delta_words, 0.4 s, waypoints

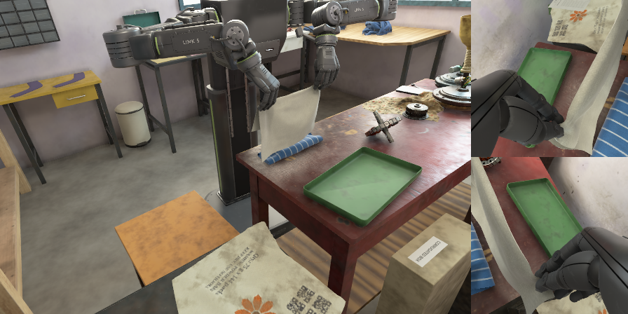R 57 315 795, -14 97 20, 89 21 -40, 0, tips 13 35 106, 20 42 106, 4 43 107, -10 38 102, -24 40 91. L 232 315 916, -14 97 20, -8 -21 97, 0, tips 12 -32 105, 18 -42 105, 3 -41 105, -10 -38 102, -23 -39 92. Base. Camera 1305, -4 52 85, 100 7 0

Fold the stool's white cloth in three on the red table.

R tipaway 0 open 1t501518494i497490496m500493497l500500500 L left 1 tipnear 1 tipright 1t502483494i499509497m501504498l500500500 B504507540
